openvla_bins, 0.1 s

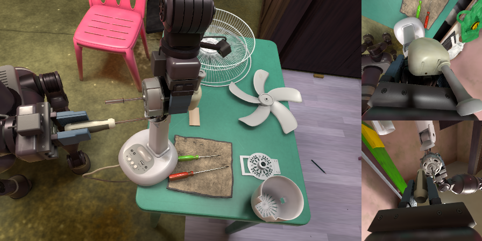R -190 11 450, 96 -14 25, -23 -91 36, 25. L -16 -55 490, -14 70 70, 28 71 -65, 74. Camera 1447, 10 -51 -86

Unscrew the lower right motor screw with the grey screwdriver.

128 127 129 85 134 117 0 128 128 128 128 128 128 176
